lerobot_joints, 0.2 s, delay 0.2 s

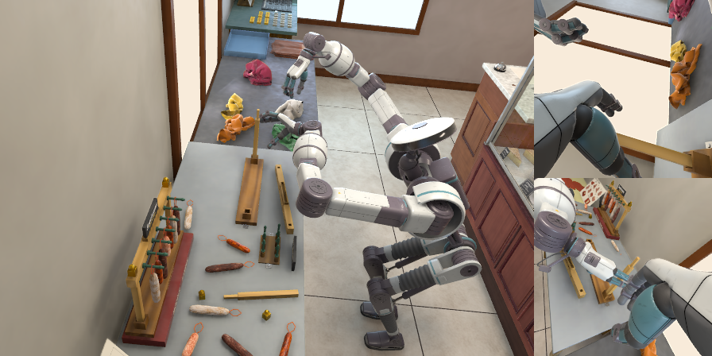R joints -23 107 95 92 115 -89 -19, 657 -454 345, 0 0 -100, 70 72 0, 37, tips 22 29 153, 30 87 155, 6 86 154. L joints 134 9 -89 105 21 -67 43, 776 -291 203, 80 2 -60, -36 81 -46, 119, tips 22 13 152, 30 -130 154, 6 -130 154. Torso joints 276. Base. Camera 758 1468 1332, 0 -78 -62, -100 -6 8
{"right_j1.pos": -22.6, "right_j2.pos": 106.6, "right_j3.pos": 95.0, "right_j4.pos": 92.2, "right_j5.pos": 115.4, "right_j6.pos": -89.4, "right_j7.pos": -18.9, "right_grip.pos": 31, "right_thumb_x.pos": 21.6, "right_thumb_y.pos": 29.3, "right_thumb_z.pos": 153.4, "right_index_x.pos": 30.4, "right_index_y.pos": 86.9, "right_index_z.pos": 155.1, "right_middle_x.pos": 5.6, "right_middle_y.pos": 86.2, "right_middle_z.pos": 154.2, "left_j1.pos": 134.4, "left_j2.pos": 9.3, "left_j3.pos": -89.1, "left_j4.pos": 104.6, "left_j5.pos": 20.8, "left_j6.pos": -67.3, "left_j7.pos": 42.7, "left_grip.pos": 100, "left_thumb_x.pos": 21.7, "left_thumb_y.pos": 13.2, "left_thumb_z.pos": 152.0, "left_index_x.pos": 29.9, "left_index_y.pos": -129.5, "left_index_z.pos": 153.6, "left_middle_x.pos": 5.7, "left_middle_y.pos": -130.0, "left_middle_z.pos": 154.5, "t1.pos": 275.6, "forward.pos": 0.0, "left.pos": 0.0, "turn_left.pos": 0.0}

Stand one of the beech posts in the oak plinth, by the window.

{"right_j1.pos": -22.7, "right_j2.pos": 106.6, "right_j3.pos": 95.0, "right_j4.pos": 92.2, "right_j5.pos": 115.4, "right_j6.pos": -89.4, "right_j7.pos": -19.0, "right_grip.pos": 31, "right_thumb_x.pos": 21.8, "right_thumb_y.pos": 29.4, "right_thumb_z.pos": 153.4, "right_index_x.pos": 30.3, "right_index_y.pos": 86.9, "right_index_z.pos": 155.1, "right_middle_x.pos": 5.7, "right_middle_y.pos": 86.2, "right_middle_z.pos": 154.2, "left_j1.pos": 132.8, "left_j2.pos": 8.4, "left_j3.pos": -82.5, "left_j4.pos": 101.6, "left_j5.pos": 29.2, "left_j6.pos": -69.2, "left_j7.pos": 48.8, "left_grip.pos": 100, "left_thumb_x.pos": 21.8, "left_thumb_y.pos": 13.5, "left_thumb_z.pos": 152.3, "left_index_x.pos": 29.8, "left_index_y.pos": -129.3, "left_index_z.pos": 154.0, "left_middle_x.pos": 5.8, "left_middle_y.pos": -130.4, "left_middle_z.pos": 154.4, "t1.pos": 275.8, "forward.pos": 0.1, "left.pos": 0.2, "turn_left.pos": 0.0}
